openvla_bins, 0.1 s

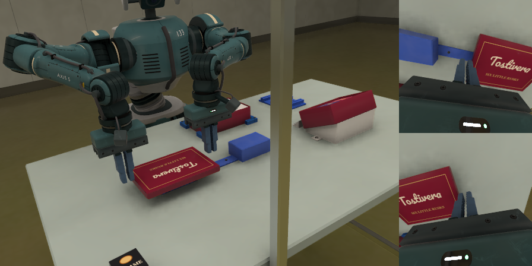R -166 98 787, 8 91 41, -86 27 -44, 7. L 28 36 887, 8 90 42, -85 28 -44, 6. Base. Camera 469, -8 -90 -42

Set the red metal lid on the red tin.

129 131 130 128 128 128 19 127 132 129 128 128 128 18 128 128 128
